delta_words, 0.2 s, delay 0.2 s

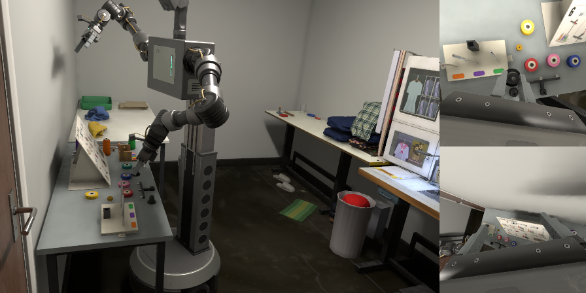R -691 119 1773, -30 73 -61, -68 28 68, 110. L -312 583 1348, -45 89 1, 2 0 100, 24. Base. Camera 750, 3 31 95, 100 -9 0

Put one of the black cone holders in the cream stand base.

R right 0 L right 9 up 28 near 96 ccw 16 close 8 B500500500
